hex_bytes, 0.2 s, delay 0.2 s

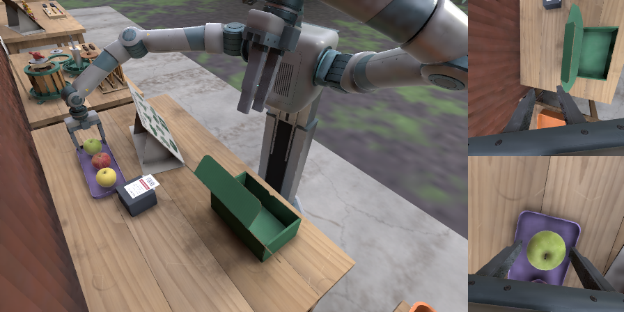R -631 819 979, 1 100 0, 77 -1 64, 101. L 50 280 483, -22 94 -27, 59 35 73, 46. Base. Camera 868, 3 66 75, 100 -5 0

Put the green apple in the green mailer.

7FF80080A7F67F97FF527800800800800800800A3A800800800
